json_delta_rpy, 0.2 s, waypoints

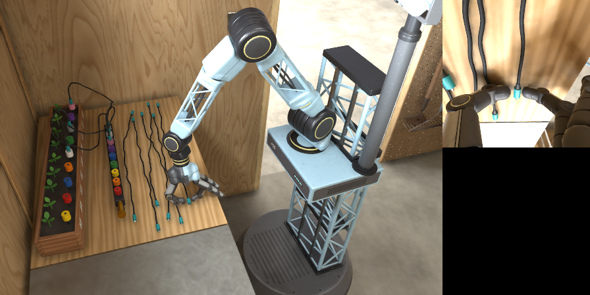R 551 2 884, -4 21 -98, -100 6 5, 20, tips 0 -22 157, 30 124 157, 0 21 160, -30 125 157. Base. Camera 822 1014 2073, -28 -70 -66, -93 36 2

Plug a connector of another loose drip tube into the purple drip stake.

{"arm": {"position": {"x": -1.1, "y": -0.4, "z": -4.7}, "rotation": {"roll": 0.0, "pitch": 0.3, "yaw": -0.1}, "grip": 0.12, "thumb": {"thumb_x": 0.0, "thumb_y": 1.7, "thumb_z": 0.9}, "index": {"index_x": 0.0, "index_y": 0.8, "index_z": 0.2}, "middle": {"middle_x": 0.0, "middle_y": -1.4, "middle_z": 0.1}, "ring": {"ring_x": 0.0, "ring_y": 0.0, "ring_z": -0.8}}}
